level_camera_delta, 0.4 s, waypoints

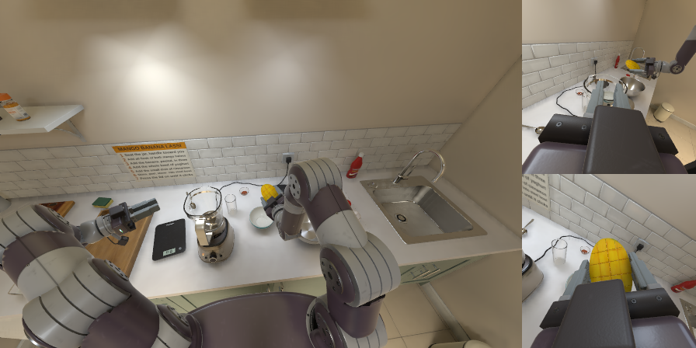R 42 595 503, -24 30 92, 74 -56 37, 70. L -383 509 380, 79 6 61, 61 -1 -79, 21. Base. Head -6 43. Camera 1873, 0 68 73, 100 0 0

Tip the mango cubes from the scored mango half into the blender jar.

R403467497508477490498 L500500500 B500500500 E500500
